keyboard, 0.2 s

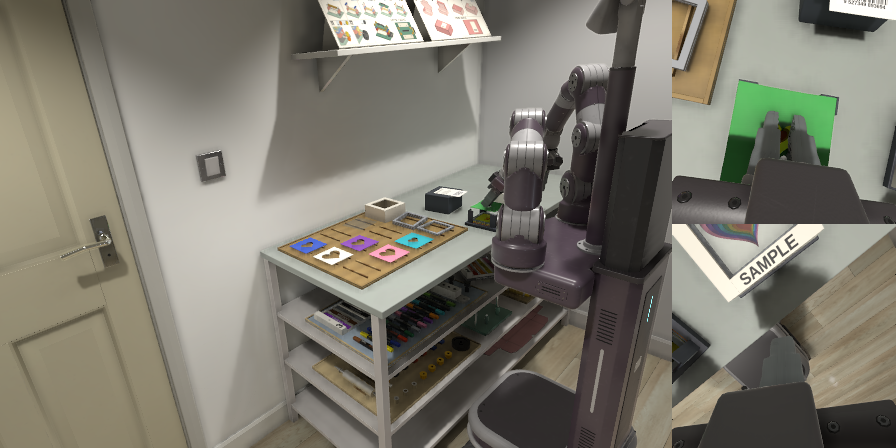R 723 531 1554, -3 99 10, 98 1 21, 0. L 512 560 1512, -39 83 40, 71 0 70, 12. Base. Camera 1445, -3 37 93, 100 8 0

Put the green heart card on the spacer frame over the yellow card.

L> d1 f12 w2 z2
